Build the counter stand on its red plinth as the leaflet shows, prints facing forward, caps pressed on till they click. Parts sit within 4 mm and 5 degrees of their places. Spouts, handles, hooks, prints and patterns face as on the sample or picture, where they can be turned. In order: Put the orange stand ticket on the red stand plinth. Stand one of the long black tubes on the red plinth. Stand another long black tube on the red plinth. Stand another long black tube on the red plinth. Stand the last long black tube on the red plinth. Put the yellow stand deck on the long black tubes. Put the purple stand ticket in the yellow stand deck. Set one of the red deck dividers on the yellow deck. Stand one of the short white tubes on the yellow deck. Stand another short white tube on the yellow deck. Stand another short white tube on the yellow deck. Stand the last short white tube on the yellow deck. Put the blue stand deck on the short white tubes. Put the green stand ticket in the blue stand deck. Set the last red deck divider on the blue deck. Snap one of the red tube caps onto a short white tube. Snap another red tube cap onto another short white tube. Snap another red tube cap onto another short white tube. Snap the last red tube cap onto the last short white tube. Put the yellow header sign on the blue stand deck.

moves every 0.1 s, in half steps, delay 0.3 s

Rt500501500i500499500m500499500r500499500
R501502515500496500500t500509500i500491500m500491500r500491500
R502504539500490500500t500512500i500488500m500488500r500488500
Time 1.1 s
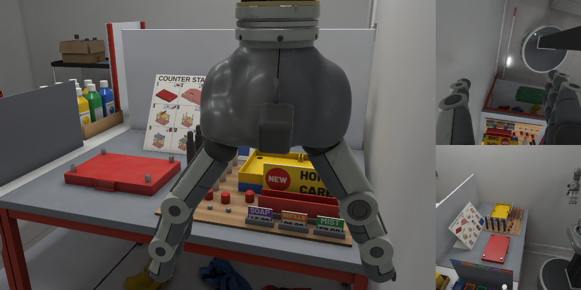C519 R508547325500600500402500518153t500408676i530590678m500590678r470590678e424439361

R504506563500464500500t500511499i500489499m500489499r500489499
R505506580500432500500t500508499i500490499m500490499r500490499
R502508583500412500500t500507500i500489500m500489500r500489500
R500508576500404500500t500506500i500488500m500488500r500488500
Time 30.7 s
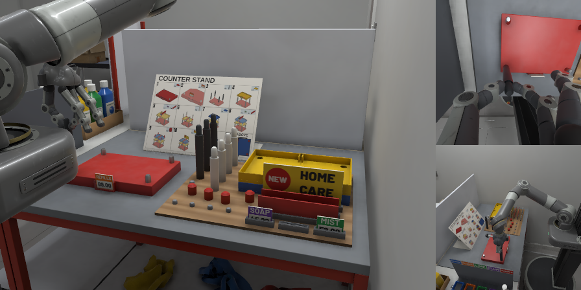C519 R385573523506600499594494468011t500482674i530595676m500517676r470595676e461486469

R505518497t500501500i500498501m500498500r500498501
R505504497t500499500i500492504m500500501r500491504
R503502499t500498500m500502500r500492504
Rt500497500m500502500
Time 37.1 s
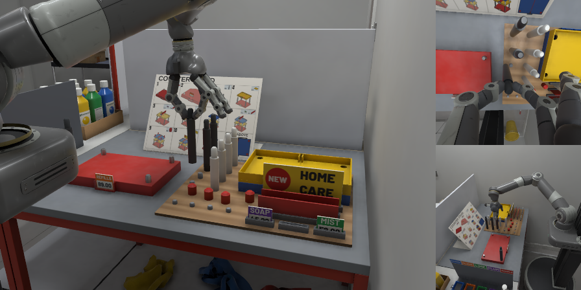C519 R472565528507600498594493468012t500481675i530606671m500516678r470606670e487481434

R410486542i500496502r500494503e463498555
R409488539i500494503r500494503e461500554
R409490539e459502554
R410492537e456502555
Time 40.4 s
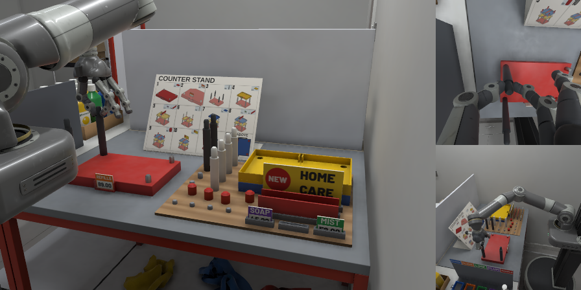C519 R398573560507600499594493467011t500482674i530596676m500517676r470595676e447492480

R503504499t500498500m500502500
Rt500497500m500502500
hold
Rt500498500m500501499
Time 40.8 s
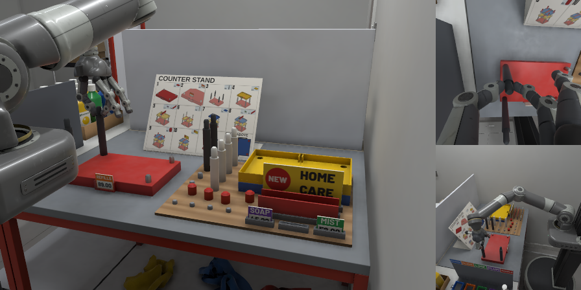C519 R398573560506600498594493467015t500481674i530596676m500519677r470595676e448492479

R502498501
R500476500t500499500
R504452499t500499500
R525438494t500498500i500511494m500501501r500511494e509466484
R553438486t500497501i500517491m500502502r500519489e528466473
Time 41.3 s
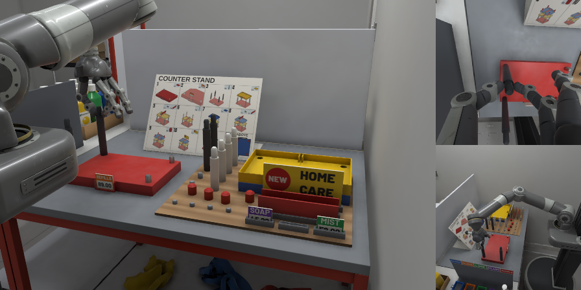C519 R398572560506600498594493467019t500478674i530596676m500520676r470595676e448490479

R580458480i500520488r500520488e546474465
R596482477t500498501i500514490m500502501r500518488e556482458
R603496475t500498501r500511492e559490456
R603500475i500505496r500507494e558494454
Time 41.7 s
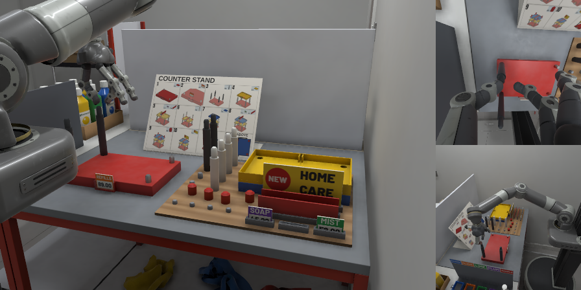C519 R406559558506600498594493467022t500476675i530609669m500522678r470608669e454483473

R603502475498500499500i500505496e551496456
R603504475i500505496r500503498e546496456
R603504475i500505495e545498454
R604504473i500505495e540498454
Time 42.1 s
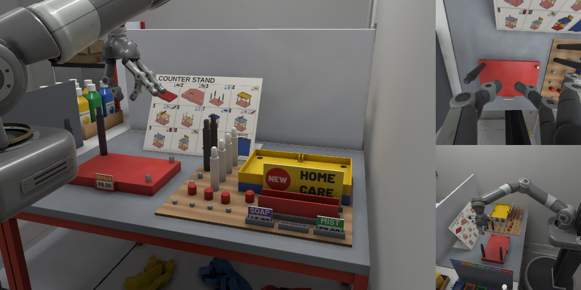C519 R429558552506600498594494467025t500475676i530617664m500523678r470622659e466482463

R603504475i500505496e535498457
R603506475i500503497e533498458
R603508475i500505496e532504460
R603510475501500498500i500502498e529506463
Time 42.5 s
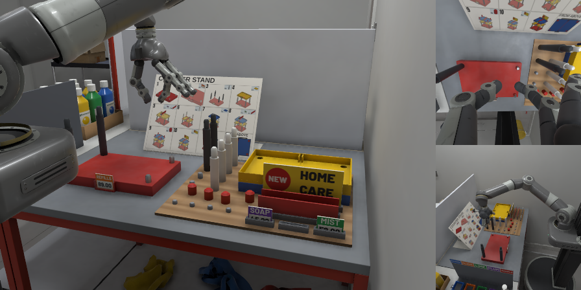C519 R452559546506600497594493468025t500475676i530620661m500523678r470625657e476481452

R601516477e526508466
R592524478e524514472
R562532485e520522484
R532536492
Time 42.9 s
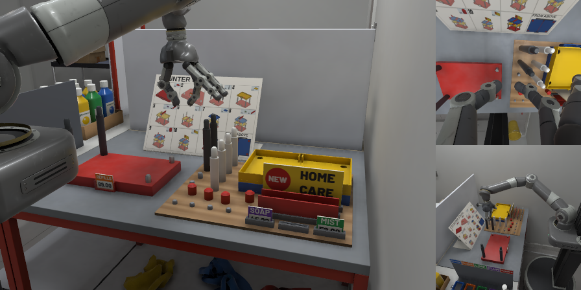C519 R475561541507600498594493468025t500475676i530624657m500523678r470625657e483482444

R509524497
hold
hold
hold
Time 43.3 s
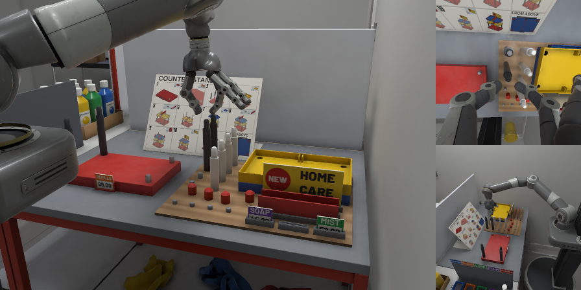C519 R487567538506600498594493468025t500475676i530624657m500523678r470625657e486486442

hold
R499520502
R501540503
R501548503
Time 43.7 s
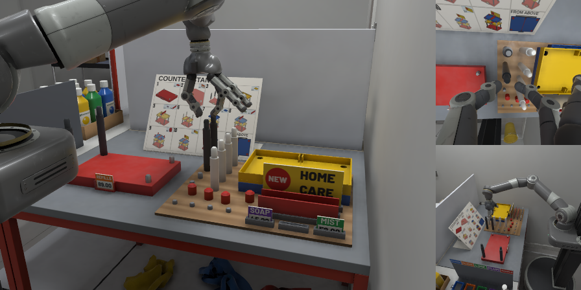C519 R487568538507600498594493468025t500475676i530624657m500523678r470625657e486486441

R500540500
R498524499
hold
hold
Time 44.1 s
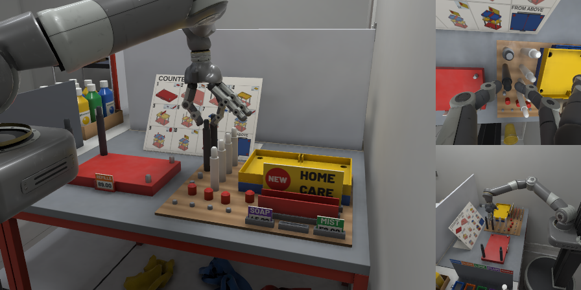C519 R487578538507600497594493467025t500475676i530624657m500523678r470625657e487491443

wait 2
Rt500504500m500496500
Rt500505500m500495500
Rt500505500m500495500
Rt500505500m500495500
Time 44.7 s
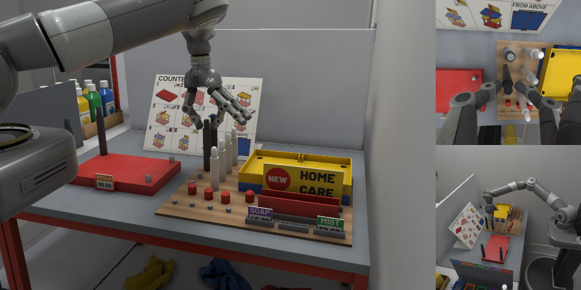C519 R487578538507600498594493468024t500475676i530624657m500523678r470625657e487491443

Rt500505500m500495500
Rt500501500m500498500
Rt500505498i500497502m500491496r500497503
Rt500510495i500493506m500483492r500493506
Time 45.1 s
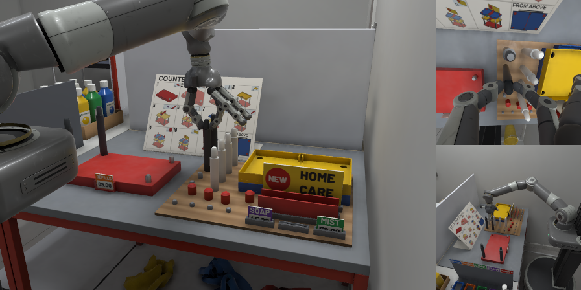C519 R487578538507600498594493468014t500480676i530624657m500518679r470625657e487491443

R500498500t500514494i500492506m500478490r500493506
R500480500i500492506m500480491r500492506
R497462497t500514495i500492506m500479491r500492506e497482495
R485450487i500492505r500492506e499474485
R471446473i500492505r500492505e500464475
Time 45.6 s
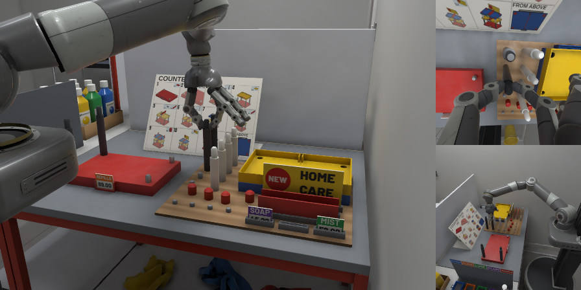C519 R487578538507600498594493468011t500481675i530617663m500516677r470618662e487490443

R450450454i500492505r500492505e504458461
R432460439i500492505r500493504e508460452
R423470432i500492505r500493504e506466451
R420476431i500491504r500494503e505470453
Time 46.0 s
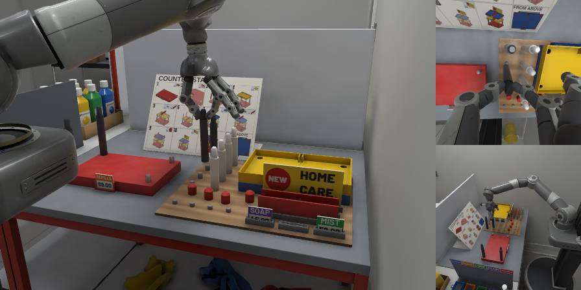C519 R484568535507600498594493467011t500482675i530609669m500516677r470610669e487485439

R418482430e504474457
R418484429i500496502r500496502e504480461
R418492429r500496502e505486466
R425502435e504492474
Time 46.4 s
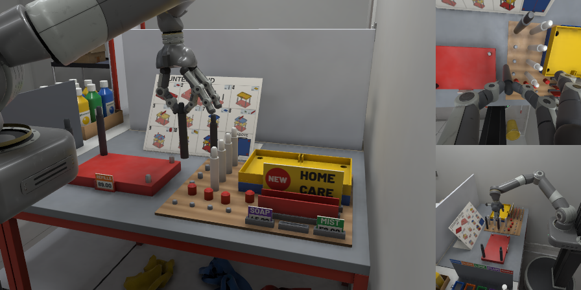C519 R465560519508600499594492467011t500482676i530597675m500516677r470600674e488475425

R446518454e506504487
R468528475
R489522490
hold
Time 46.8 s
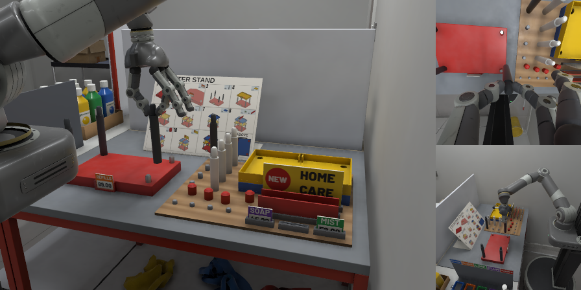C519 R449560504508600499594492468011t500482676i530595676m500516677r470596676e489474420

hold
hold
hold
R500514500501498503500
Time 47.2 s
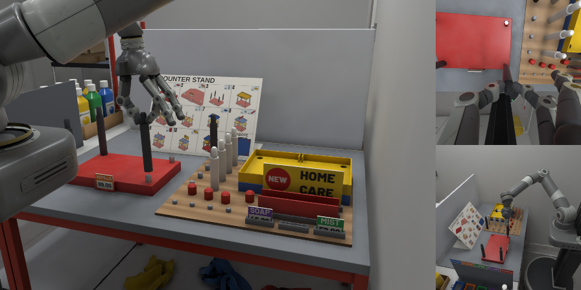C519 R446563502507600498594492467011t500482676i530595676m500516677r470596676e490475420

R499530502
R499536502
R500536500
R499534497e509524505
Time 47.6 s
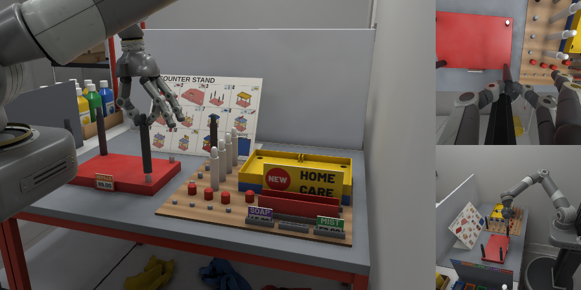C519 R446566502506600498595494468011t500482676i530595676m500516677r470596676e491477420

R501536498
R500536500
R500536500
R501536498
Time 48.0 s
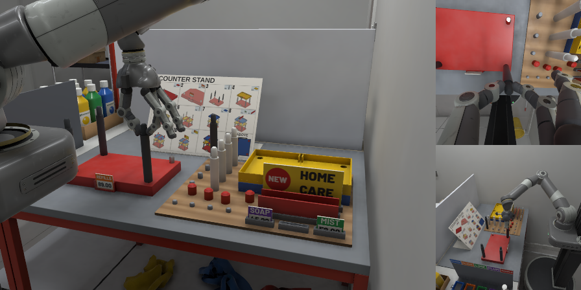C519 R446572503506600499595494468011t500482675i530595676m500516677r470596676e492481422

R503536499
hold
Rt500510497m500479494r500499500
R503532497t500506498i500501500m500486497
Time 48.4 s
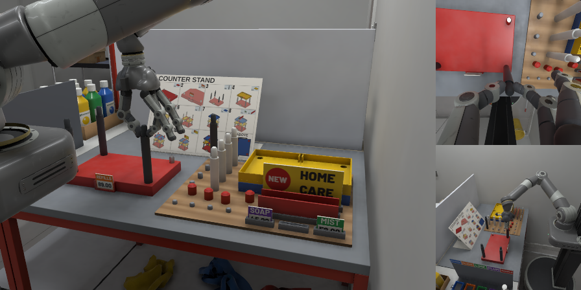C519 R446573503507600499595493468011t500484674i530595676m500518676r470596676e492481422

R503520497t500502499i500501500m500495499r500501500
R503506499t500499500i500499500m500501500r500501500
R503504499t500498500i500499500m500502500
R503504499t500498500m500502500
hold
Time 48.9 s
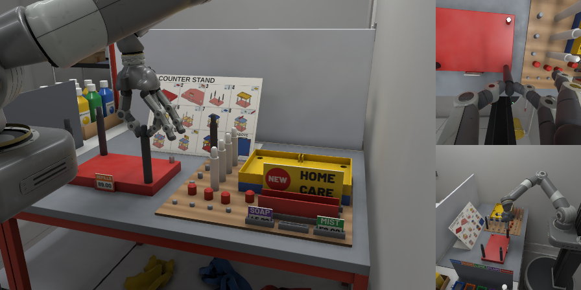C519 R446573503506600498595493468013t500483674i530595676m500519676r470596676e491480422

Rt500498501m500501500
hold
R501498498t500498501
R500476500
R503454503m500499500e495482490
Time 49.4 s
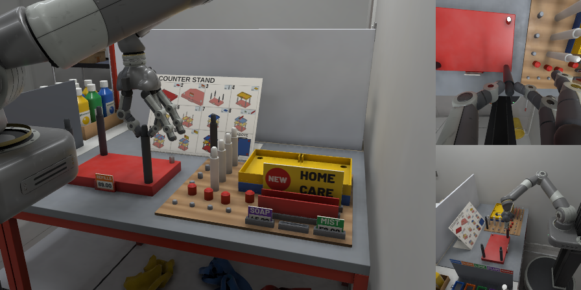C519 R446573503506600498595494468016t500481674i530595676m500521676r470596676e492480422

R518440521t500497500i500504498r500503498
R537440540t500496501i500516492m500501501r500515491
R556460561t500496501i500517491r500517490
R566484575t500497501i500516490m500502501r500516490e489504539
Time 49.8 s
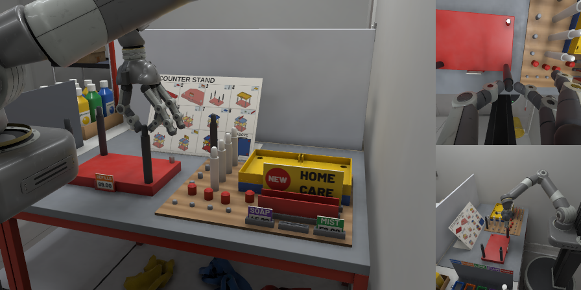C519 R447566503506600499595494468018t500480674i530595676m500521676r470596676e490476420

R573500579i500512491m500502501r500514490e492518548
R575504580t500498501i500511491r500511491e489518551
R572504581501500498500i500509493e485520556
R570506580t500499500r500504496e482522559
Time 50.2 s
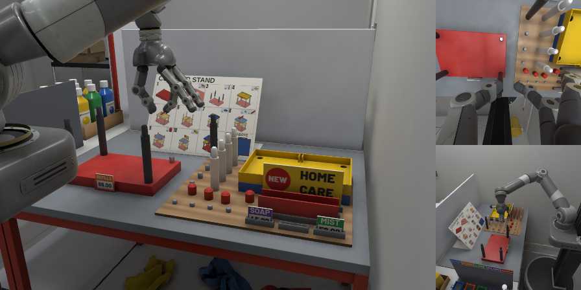C519 R459559517505600498595494468023t500476675i530614666m500522677r470614665e488476428

R573510579e479526563
R573512579i500501499e476530566
R571518578e472540571
R565526572501500496500e468544570
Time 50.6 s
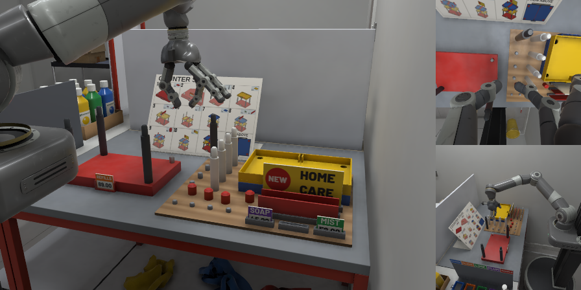C519 R476560535505600497595494468025t500475676i530624658m500523678r470624658e483481441

R545538549
R523538527
R509524509
hold
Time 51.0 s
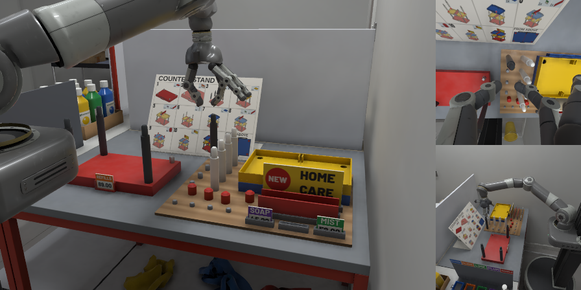C519 R490564551506600497595494468025t500475676i530624657m500523678r470624657e477490456

hold
hold
hold
R501520503
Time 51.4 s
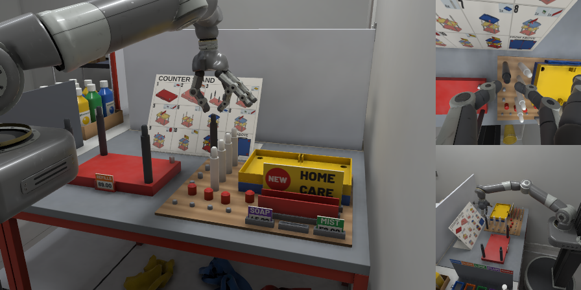C519 R492568553507600497595493468025t500475676i530624657m500523678r470624657e477492457

R501540503500502500500
R499548502
R500540500
R500522500
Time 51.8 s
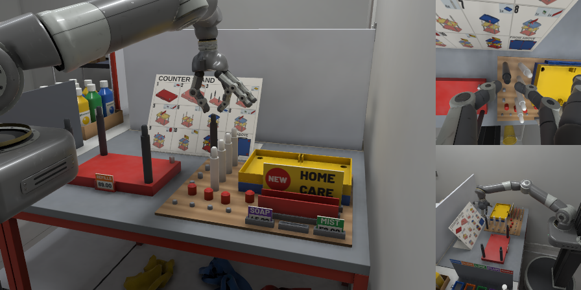C519 R493571553507600498595493468025t500475676i530624657m500523678r470624657e477494458

hold
hold
hold
Rt500505500m500496500
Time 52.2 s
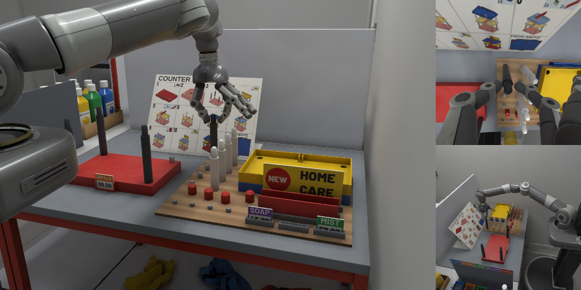C519 R493578554507600497594493468025t500475676i530624657m500523678r470624657e478497458

hold
Rm500496500
Rt500505500m500496500
Rt500505500m500496500
Rt500502500m500496500
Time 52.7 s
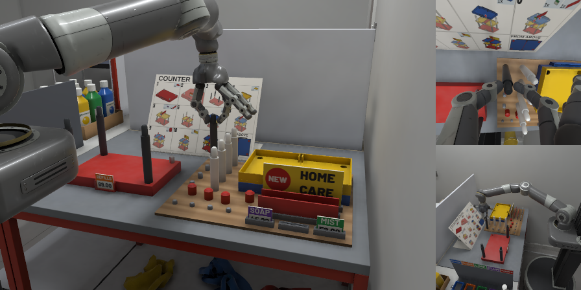C519 R493578554507600497594493468018t500479676i530624657m500519678r470624657e478497458

Rt500504498i500498501m500493497r500498502
Rt500509496i500493506m500485493r500496504
Rt500514494i500493506m500479490r500493506
Ri500492506m500480491r500492506
R500492500i500492506r500492506
